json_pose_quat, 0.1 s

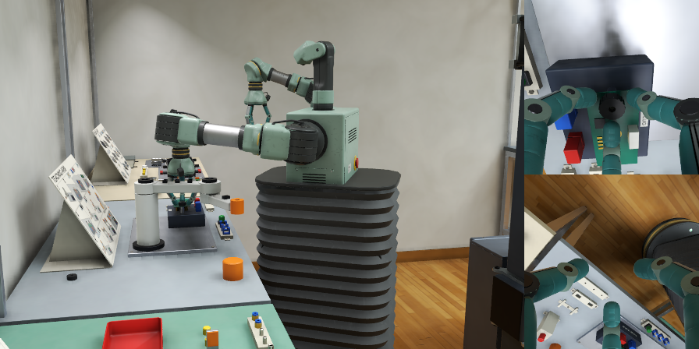R 422 -519 298, 0 1 -100, -69 72 1, 49, tips 0 -33 147, 28 16 146, -28 16 147. L 512 1 89, 0 0 -100, 57 82 0, 34, tips 0 25 147, 22 -12 146, -22 -12 147. Base. Camera -338 1688 522, 31 -93 -18, -95 -31 -1
{"right": {"position": [0.422, -0.519, 0.298], "rotation": [0.001, -0.374, 0.927, 0.004], "gripper": 0.049, "thumb": [0.000, -0.033, 0.147], "index": [0.028, 0.016, 0.146], "middle": [-0.028, 0.016, 0.147]}, "left": {"position": [0.512, 0.001, 0.089], "rotation": [0.001, 0.300, 0.954, 0.002], "gripper": 0.034, "thumb": [0.000, 0.025, 0.147], "index": [0.022, -0.012, 0.146], "middle": [-0.022, -0.012, 0.147]}, "base": [0.000, 0.000, 0.000]}

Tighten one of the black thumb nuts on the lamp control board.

{"right": {"thumb": [0.000, -0.032, 0.147]}, "left": {"position": [0.512, 0.000, 0.088], "rotation": [0.000, 0.008, 1.000, 0.002], "gripper": 0.025, "thumb": [0.000, 0.019, 0.147], "index": [0.018, -0.010, 0.146], "middle": [-0.017, -0.010, 0.147]}}
